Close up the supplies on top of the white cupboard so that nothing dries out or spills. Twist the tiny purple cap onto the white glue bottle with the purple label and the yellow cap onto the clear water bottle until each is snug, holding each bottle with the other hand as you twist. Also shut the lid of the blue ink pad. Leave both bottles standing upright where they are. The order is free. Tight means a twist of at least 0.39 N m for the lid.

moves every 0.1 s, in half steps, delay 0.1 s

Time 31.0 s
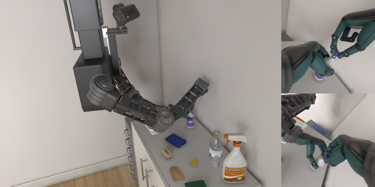C526 R565702593500600500472500596005t514534624i524554625m506555625r490543556e516665505 L566717591587546481478500402038t515482624i521430625m504428625r488429621e468699649

R498508498500576498500 L498500500
R496508500500592498500
R496508500500598498500
R496508500500598500500
R496508502502598500500t503513496
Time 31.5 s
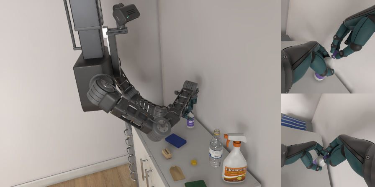C526 R565702592500600499537501593005t514534624i524554625m506555625r490543556e510672496 L566717591587546480478500402038t515482624i521430625m504428625r488429621e468699649

R498508502500600498500
R498508502500600498500
R498508502500600498500
R498506500500600498500
R496506502500600498500
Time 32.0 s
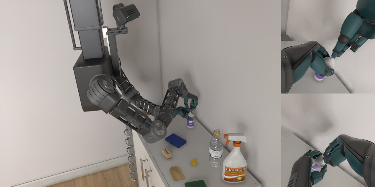C526 R565702592500600500596500530005t514534624i524554625m506555625r490543556e505680505 L566717591587546481478500402038t516482624i521430625m504428625r488429621e468699649

R496506502500600500500e499494588
R498506502498594500500t504513496i498494498e520470573
R500506500498570498500e526462547 Le506498504
R498506500498544498500e519472527
R498506500500532500500e513478519
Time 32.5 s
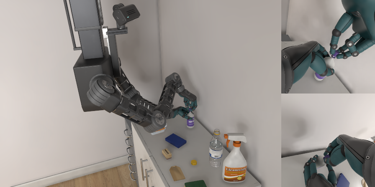C526 R565702593500600500587500451005t514534624i524554625m506555625r490543556e507676523 L566717592587546481478500402038t516481624i521430626m504428625r488429621e468698650

R498504504500526500500e530460510
R498504502500526502500e554426493
R500506496500528502500e550424495 Li499509498m500505499r500501500
R502506496500530502500e536434504
R498506500502538500500e533428518
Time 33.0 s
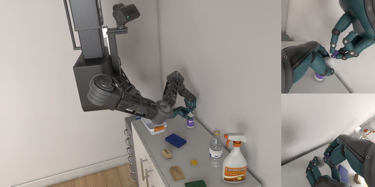C526 R565702593500600500574499432005t515534624i524554625m506555625r490543556e516663524 L566717592587545480478500402037t516481624i521430626m504428625r487429621e469698650

R500504500502552500500e528420533
R500504498500544500500e514444533
R500504500500522502500
R498504500
hold
